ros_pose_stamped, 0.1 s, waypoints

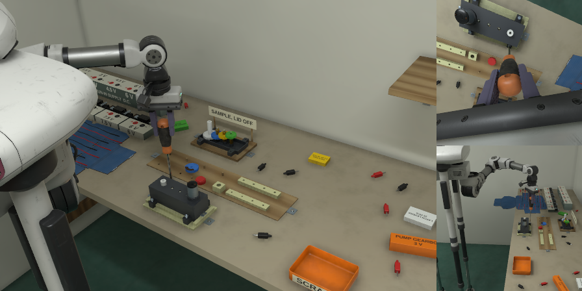R 670 37 209, -1 -1 -100, -42 91 -1, 31. Camera -229 -677 892, 72 44 -55, 49 -87 -6
pose: {position: {x: 0.6704, y: 0.0366, z: 0.2093}, orientation: {x: 0.214, y: -0.977, z: 0.005, w: 0.005}}
gripper: {position: 0.0312}

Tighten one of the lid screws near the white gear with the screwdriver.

pose: {position: {x: 0.6689, y: 0.0377, z: 0.2044}, orientation: {x: 0.594, y: -0.804, z: 0.001, w: 0.006}}
gripper: {position: 0.0224}
